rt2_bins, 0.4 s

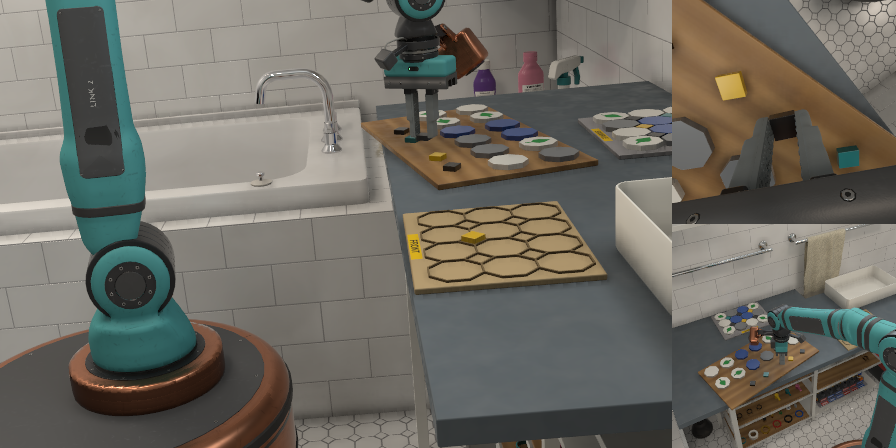R 568 -58 50, 0 0 -100, -69 72 0, 20. Camera 16 -1504 415, 24 92 -32, 95 -29 -9

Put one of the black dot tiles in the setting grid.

0 112 61 134 128 127 115 254
